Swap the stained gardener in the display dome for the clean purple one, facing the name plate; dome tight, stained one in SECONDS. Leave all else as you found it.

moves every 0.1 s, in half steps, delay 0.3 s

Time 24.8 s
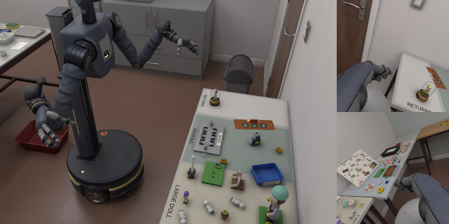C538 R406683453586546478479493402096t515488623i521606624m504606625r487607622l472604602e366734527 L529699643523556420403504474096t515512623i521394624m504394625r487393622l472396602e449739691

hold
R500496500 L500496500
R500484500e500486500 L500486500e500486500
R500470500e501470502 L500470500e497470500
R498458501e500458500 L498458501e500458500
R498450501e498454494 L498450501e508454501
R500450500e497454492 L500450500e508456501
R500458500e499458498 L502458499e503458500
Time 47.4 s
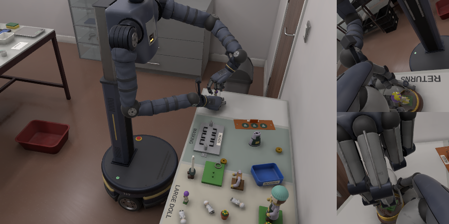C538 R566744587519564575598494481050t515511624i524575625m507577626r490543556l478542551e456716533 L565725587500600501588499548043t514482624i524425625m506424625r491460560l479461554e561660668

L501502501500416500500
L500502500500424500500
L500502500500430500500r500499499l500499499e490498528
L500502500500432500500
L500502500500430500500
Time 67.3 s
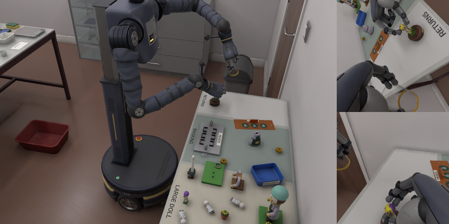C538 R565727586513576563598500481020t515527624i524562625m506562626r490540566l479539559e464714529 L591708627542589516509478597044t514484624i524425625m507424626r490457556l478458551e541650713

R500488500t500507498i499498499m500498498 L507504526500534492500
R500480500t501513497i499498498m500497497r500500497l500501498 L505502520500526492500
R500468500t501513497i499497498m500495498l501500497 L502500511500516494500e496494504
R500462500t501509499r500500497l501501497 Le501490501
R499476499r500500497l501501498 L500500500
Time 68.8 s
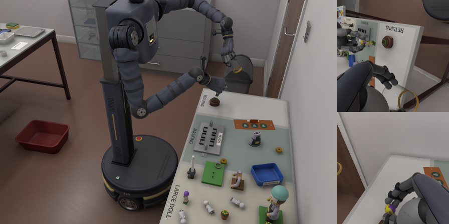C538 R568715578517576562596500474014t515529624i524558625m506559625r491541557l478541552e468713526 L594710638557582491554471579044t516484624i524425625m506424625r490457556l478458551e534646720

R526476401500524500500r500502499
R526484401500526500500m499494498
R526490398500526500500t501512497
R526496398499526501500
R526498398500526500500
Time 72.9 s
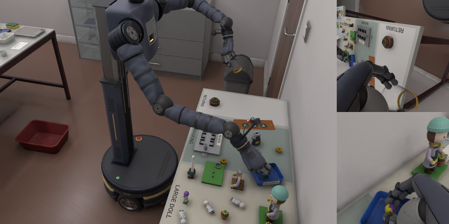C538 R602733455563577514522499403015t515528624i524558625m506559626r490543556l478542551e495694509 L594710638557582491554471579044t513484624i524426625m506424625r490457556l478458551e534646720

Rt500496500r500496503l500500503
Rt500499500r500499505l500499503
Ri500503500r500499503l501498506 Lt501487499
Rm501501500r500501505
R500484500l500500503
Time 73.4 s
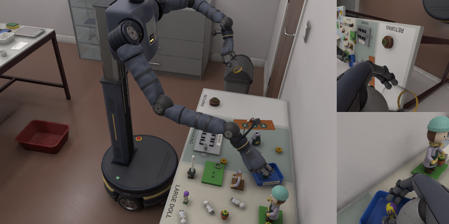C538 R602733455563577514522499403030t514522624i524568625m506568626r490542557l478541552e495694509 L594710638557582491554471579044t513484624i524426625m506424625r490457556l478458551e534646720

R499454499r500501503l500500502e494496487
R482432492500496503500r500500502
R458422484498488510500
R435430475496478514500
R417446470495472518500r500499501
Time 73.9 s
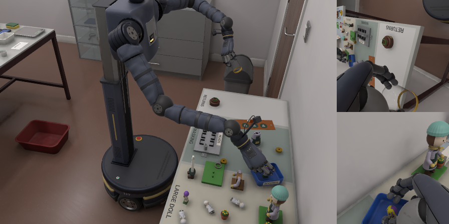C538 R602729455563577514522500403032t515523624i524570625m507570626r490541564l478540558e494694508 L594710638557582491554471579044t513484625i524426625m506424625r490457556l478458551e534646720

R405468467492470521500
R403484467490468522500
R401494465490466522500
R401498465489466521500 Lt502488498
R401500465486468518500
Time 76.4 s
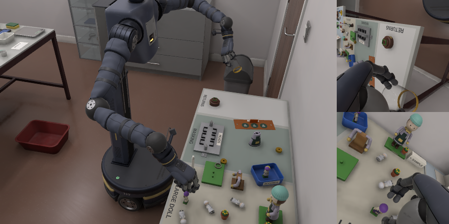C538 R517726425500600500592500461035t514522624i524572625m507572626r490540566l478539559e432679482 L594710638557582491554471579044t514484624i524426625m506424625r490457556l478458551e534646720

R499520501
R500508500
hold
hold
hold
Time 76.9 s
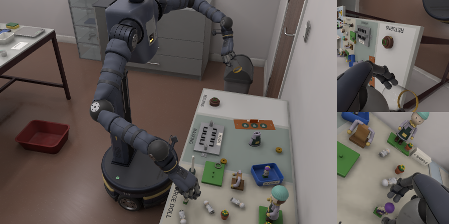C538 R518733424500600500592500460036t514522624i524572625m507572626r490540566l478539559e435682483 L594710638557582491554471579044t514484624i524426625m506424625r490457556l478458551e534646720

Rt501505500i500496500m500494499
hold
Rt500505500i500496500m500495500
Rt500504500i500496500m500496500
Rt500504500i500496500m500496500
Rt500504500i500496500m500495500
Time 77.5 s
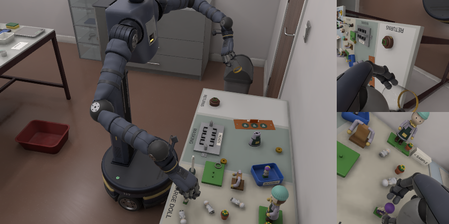C538 R518733424500600500592500461026t515526624i524569625m507567625r490540566l478539559e435682483 L594710638557582491554471579044t514484624i524426625m506424625r490457556l478458551e534646720

Rt500504500i500496500m500495500 Lt499488498m501507498
Rt500504500i500496500m500495500
Rt500499500i500496500m500501500
Ri500495500
Ri500497500
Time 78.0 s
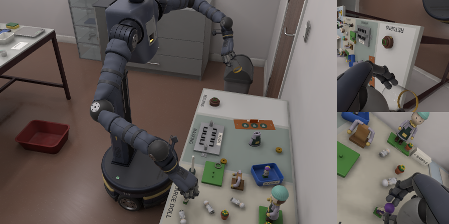C538 R518733424500600500592500461017t515530625i524562625m507562626r490540566l478539559e435682483 L594710638557582491554471579044t514484624i524426625m507424625r490457556l478458551e534646720

Rt500508499i499499500m499496499 Lt501487498
Rt501511497i499500499m499494498r500500497l501500498
Rt501508498m500495499
R500500500t501507498i499497499r500500497l501500497
R500496500t500507498i499495498r500500497
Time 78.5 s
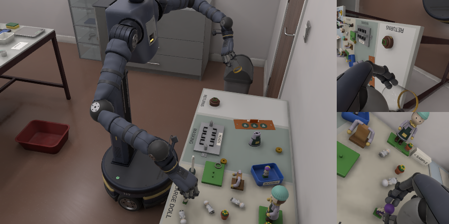C538 R518733424500600500592500461015t515531625i524561626m506561625r490540565l479539559e435682483 L594710638557582491554471579044t513484624i524426625m507424625r490457556l478458551e534646720

R500490500t500508498i499495499m500495498r500500497l500500498 Lt502488499
R500484500r500500497l500500498
R500474500r500500497l500500498
R500462500t501509498l500501498
R500466500r500501498l500501498
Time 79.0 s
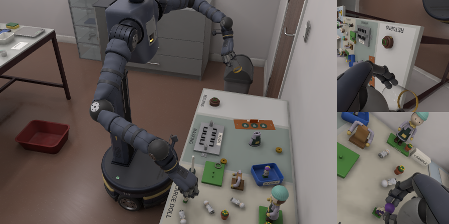C538 R518731424500600500592500461014t515531624i524561625m507561626r490540560l479540555e435681482 L594710638557582491554471579044t514484624i524426625m507424625r490457556l478458551e534646720

R500484500l500501498
Rr500501498
Rt501510497m499495498r499501499l500501499
Rr499501499l500501499
R501486510i499495498m500494498r499501499
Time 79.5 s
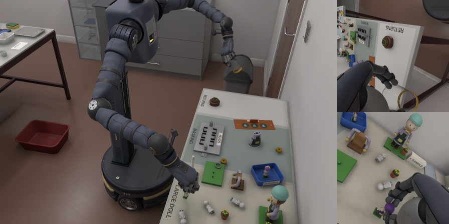C538 R518725424500600500592500461014t515531624i524561626m507561625r491541557l478541552e434679481 L594710638557582491554471579044t514484625i524426625m507424625r490457556l478458551e534646720

R507462526499498499500r500502499
R512438543
R516422556497498500500t500511497
R518420565497498500500
R520424573499498499500m499494497
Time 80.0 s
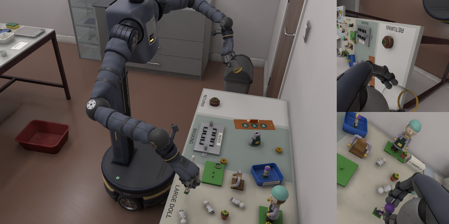C538 R520717429501600499592499461014t515531624i523561625m507561626r490543556l478542551e431677481 L594710638557582491554471579044t514484625i524426625m507424625r490457556l478458551e534646720

R524436583497498497500
R526450592497498497500
R532468598497496497500
R539484600496496498500
R547494597496496498500
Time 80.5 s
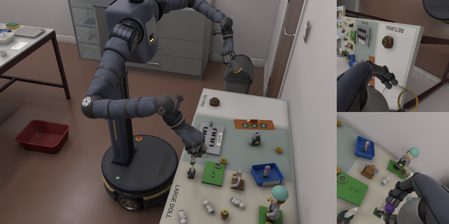C538 R525700448502600496593496463014t515532624i523561625m506560625r490543556l478542551e428675480 L594710638557582491554471579044t514484625i524426625m507424625r490457556l478458551e534646720

R556498592497496497500 Lt501487498m499506499
R562500590497496497500
R563502588497496497500
R561502591497496497500
R559500595497496497500
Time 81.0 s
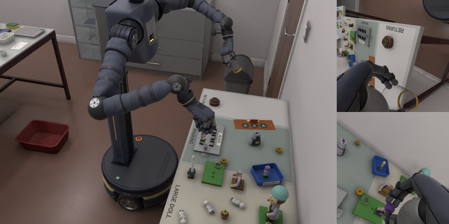C538 R538696475504600492594493466014t515532624i523561625m506560625r490543556l478542551e435674478 L594710638557582491554471579044t514484625i524426625m506424625r490457556l478458551e534646720

R553498598497496497500
R547500600496496496500
R542500603
R536500602497498497500
R532500604496496498500
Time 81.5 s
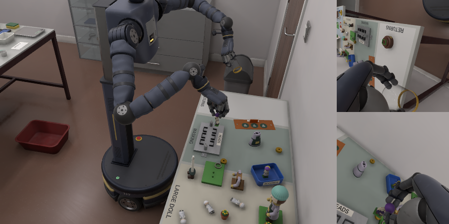C538 R554696501507599489595490470014t515532624i523561625m506560625r490543556l478542551e458683482 L594710638557582491554471579044t515484624i524425625m506424625r490457556l478458551e534646720

R526502606496496498500
R519506607497498497500
R511510608497498497500
R506516608496496498500
R502526606496496498500
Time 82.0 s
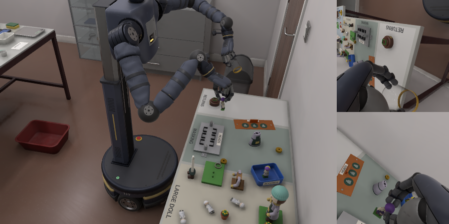C538 R563697530510598486595486472014t515532624i523561625m506560625r490543556l478542551e480693496 L594710638557582491554471579044t515484624i524425625m506424625r490457556l478458551e534646720

R498536602497496497500e525520561
R492542599497496497500e517520558
R492548596497498497500e511522560
R494552592497498497500e505520560
R500550581497496497500
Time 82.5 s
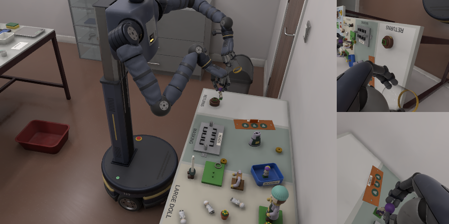C538 R564705562513597482596483476014t515532624i523561625m506560625r490543556l478542551e493700518 L594710638557582491554471579044t515484624i524425625m506424625r490457556l478458551e534646720

R505546565
R510538550499498499500
R509530540
R506522527
hold
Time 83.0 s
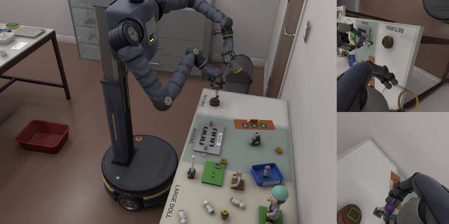C538 R565717581515597480596480478014t515532624i523561625m506560625r490543556l478542551e494704530 L594710638557582491554471579044t515484624i524425625m506424625r490457556l478458551e534646720

R499502501499500499500
hold
hold
R494506505500498500500
R488512511500494500500
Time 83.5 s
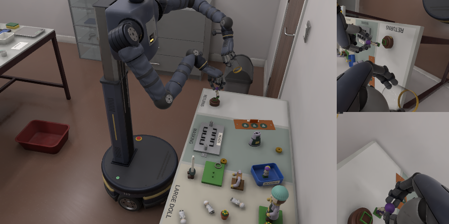C538 R566721586517596479596479479014t515532624i523561625m506560625r490543556l478542551e494705535 L594710638557582491554471579044t515484624i524425625m506424625r490457556l478458551e534646720

R489514512
R492514510
R495514507
R497510506
R497506506
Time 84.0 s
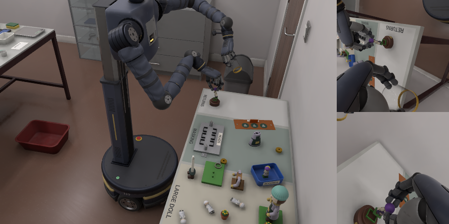C538 R564723588517596479596479482014t515532624i523561625m506560625r490543556l478542551e493705535 L594710638557582491554471579044t515484624i524425625m506424625r490457556l478458551e534646720

R497502506
R497500506501500501500
R499500501504500504500
R503500494511500509500e505498493
R508502490518500514500
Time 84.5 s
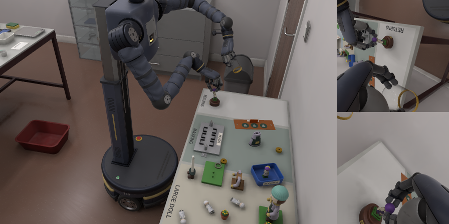C538 R563725590517597480596479481014t515532624i523561625m506560625r490543556l478542551e492706537 L594710638557582491554471579044t515484624i524425625m506424625r490457556l478458551e534646720

R512502486522500518500
R511502485522500518500
R508502488516500512500
R505504493510500508500
hold
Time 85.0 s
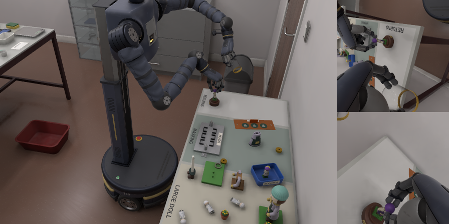C538 R564726588505600494598494480014t515532624i523560625m506560625r490543556l478542551e492706535 L594710638557582491554471579044t515484624i524425625m506424625r490457556l478458551e534646720

R501502499
R501502499500500500500
hold
Rt500508498i500496499m500496498
Rt500503500i500499500m500499500
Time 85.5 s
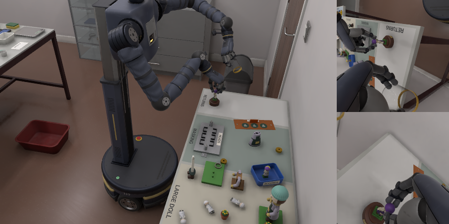C538 R565726587500600500598500479014t515532624i523560625m506560625r490543556l478542551e492706534 L594710638557582491554471579044t515484624i524425625m506424625r490457556l478458551e534646720

R499500499t500499500i500501500m500501500
Rt500498500i500502500m500502500
R500500500503500500500t500497500i500504500m500503500
R499502496513500496500t500496500i500505500m500504500
R498506491527500491500t500489500i500512500m500512500r500498504l500498504
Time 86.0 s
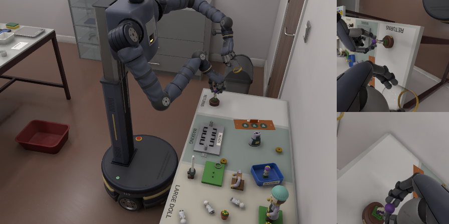C538 R565726587500600500598500479017t515530625i524562625m506562625r490543556l478542551e492706534 L594710638557582491554471579044t515484624i524425625m506424625r490457556l478458551e534646720

R495508488540498488500t500482500i500519500m500520500r500499503l500499503
R494508487547498487500t501477500i500523500m500524500r500498507l501498506e432512451
R495508486550498487500i500517500r500499504l501500503 Lt500488498m500507498
R496508487552498486500r500500504l500500503
R496510487553498484500m501503500r500500502l500500502
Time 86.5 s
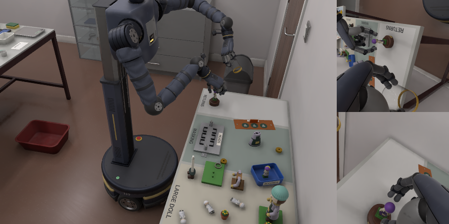C538 R565728586506597524598499480048t514515625i524578625m506578625r490542559l478540554e484709529 L594710638557582491554471579044t515484624i524425625m506424625r490457556l478458551e534646720

R496512487552498486500r500500502l500499503
R496524490544498490500r500500502l500500501
R499538493534498490500r500500502l501500501
R500546497519500494500r500499501
R500546503
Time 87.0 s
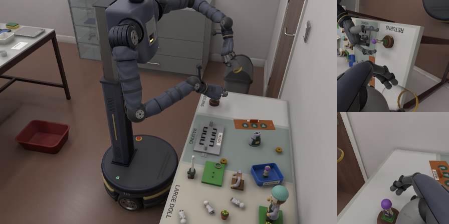C538 R564730584516573566598496481074t515502625i524591625m507591625r490541565l478539559e465710517 L594710638557582491554471579044t514484624i524425625m506424625r490457556l478458551e534646720

R501536507
R501526507
R501522510
R502520511
R502510509
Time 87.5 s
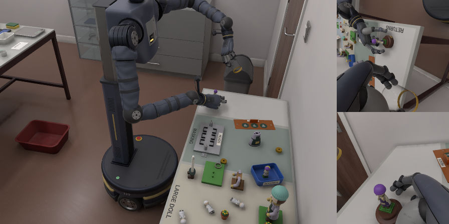C538 R564741585518564574598495481074t515502625i524591625m507591625r490540566l479539559e461710516 L594710638557582491554471579044t514484624i524425625m506424625r490457556l478458551e534646720

R500504503500500500500
hold
hold
R500500500t500504500i500495500m499495500 L496498487500484506500
L493496471501464510500
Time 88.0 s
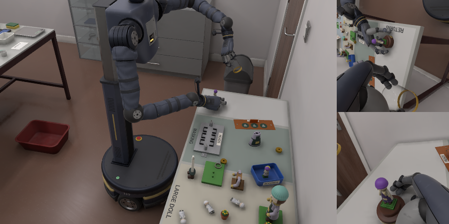C538 R565744587518564574598495481075t515502625i524591625m507591625r490540566l479539559e461711517 L594710638557582491554471579044t514484624i524425625m506424625r490457556l478458551e534646720

Ri500495500 L491494457501450513500
Rt500504500i500495500m500495500 L488492451498440515500
Ri500495500m500495500 L487490450496436517500
Rt500504500i500495500m500495500 L485490451493434517500
Rt499504500i500495500m499495500 L485492451492434515500
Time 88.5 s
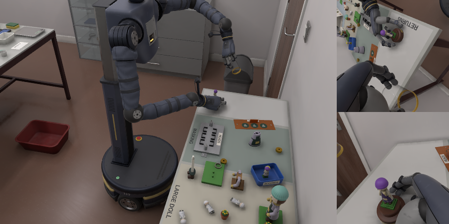C538 R565744587518564574598494481065t515506625i524585625m507588625r490540566l479539559e461711517 L592709631548587510525476594044t514484624i524425625m506424625r490457556l478458551e539647716

Ri500495500m499495500 L484494452489436515500
Rt500504500i500495500m499495500 L483492454488436514500
Rt500499500i500499500m500495500 L481492455487434512500
Ri500501500m500495500 L480492454485434511500
Rm500495500 L478492455485436508500
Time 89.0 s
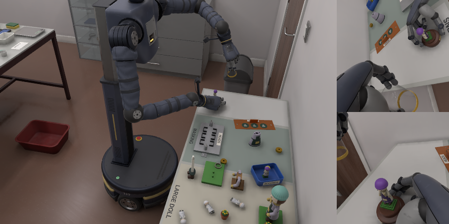C538 R565744587518564574598494481055t515510625i524579625m507583625r490540566l479539559e461711517 L587707619526593524475482595044t514484624i524425625m506424625r490457556l478458551e546651708

Rm499498500 L475494458483436505500
Rt500507499i499496499m499497499 L475494461481436503500e518524451
Rt501514499i499493499m499494498r500500497l500500497 L475494461483436502500e520524447
Rt501518498i499491499m499491498 L472494460484436501500
Rr500500497 L469494460483436499500
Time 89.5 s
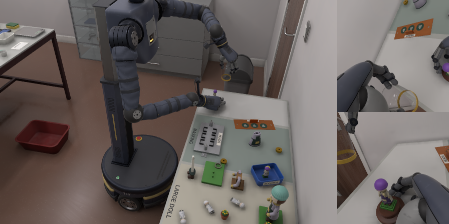C538 R565744587518564574598494481055t515509625i524579625m507580626r490540566l479539559e461711517 L580706607504598519424491565044t514484624i524425625m506424625r490457556l478458551e552658696

Rt501517498i499490499m499489498r500500497l501501498 L468494459483438496500
Rr500500497l501501498 L454498450488448495500
Rr500500497l501501498 L445508442492462497500
Rt501518498r500500497l500500498 L458542457496478498500e493534439
L483570481e485530481
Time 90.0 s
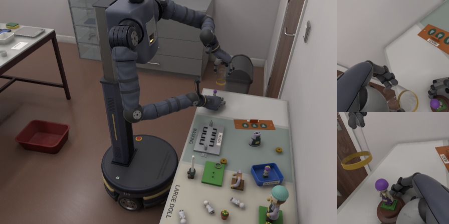C538 R565744587518564574598494481051t515512624i524576625m507579625r490540562l479540556e461711517 L572704595499600503401498512044t514484624i524425625m506424625r490457556l478458551e556667679

Rr500501497l500500498 L497568497500498500500e484526501
L500554503500498500500e487520504
R500502500 L500542500500498500500e491516502
Rm500491498r499501499l500501499 L499534499500498500500e491514502
L500518500500498500500e496506501
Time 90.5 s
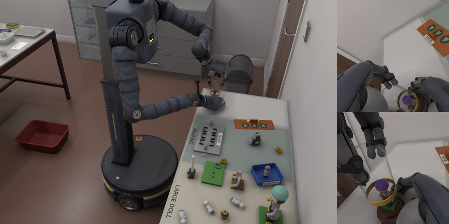C538 R565744587518564574598494481050t515512624i524576625m506578625r491541557l479540552e461711517 L565719588500600500400500497044t514484624i524425625m506424625r490457556l478458551e553677666

hold
Rt500518498r500502499
L500500500
Lt500484497i500506499m500508498
L497502494t501475494i499511498m500513496l501501500
L496504490t502471493i499513498m500515496
L499506493t503470492i498514497m500516495
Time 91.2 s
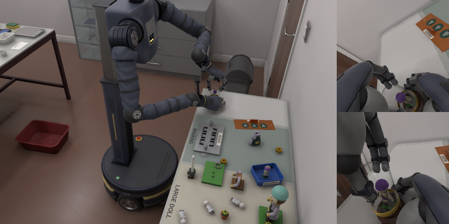C538 R564744587518564574598494481050t515512624i524576625m507578625r490543556l478541551e461711517 L565723588500600500400500495044t514484624i524425625m506424625r490457556l478458551e552679666

L500508497
L500508500
L500506500
L500504500
hold
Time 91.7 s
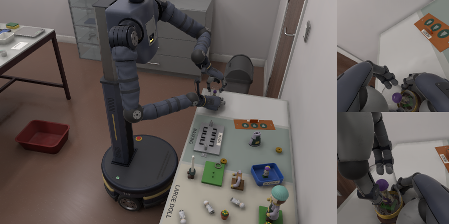C538 R564744587518564574598494481050t515512624i524576625m507578625r490543556l478541551e461711517 L564725586500600500400500495042t514483624i524426625m506424625r490457556l478459551e552680665

hold
L500502500500518500500
L499502501500540500500
L499502501499568501500
L497504503500594503500e510446583
L497504503500606500500
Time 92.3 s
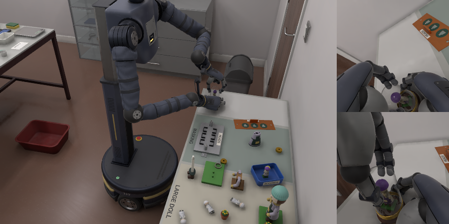C538 R564744587518564574598494481050t515512624i524576625m507578625r490543556l478541551e461711517 L564725586500600500400500505042t514482624i524426625m506424625r490457556l478459551e552679669

L497504503500606500500
L497504506500596503500e512434546
L498504504500588503500e520426522
L498504504499580501500e524422503
L498504504499568501500
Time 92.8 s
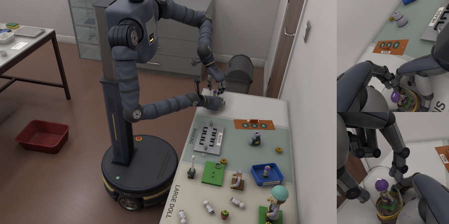C538 R564744587518564574598494481050t515511624i524576625m507578625r490543556l478541551e461711517 L563725586500600501441500581042t514482624i524426625m506424625r490457556l478459551e555662687

L501504504500560503500
L501504504501560501500
L503502503500562500500e504512483
L503502503500564500500e495550483
L503502503500568500500e493562477
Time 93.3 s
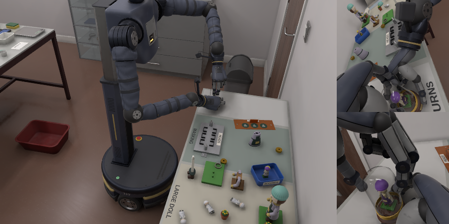C538 R564744587518564574598494481050t515511624i524576625m507578625r490543556l478541551e461711517 L563725587500600500505500600042t514482624i524426625m506424625r490457556l478459551e560647684

L503504503501578501500
L503504503501594501500
L504502502500604500500
L504502502500608500500
L504504502503608500500
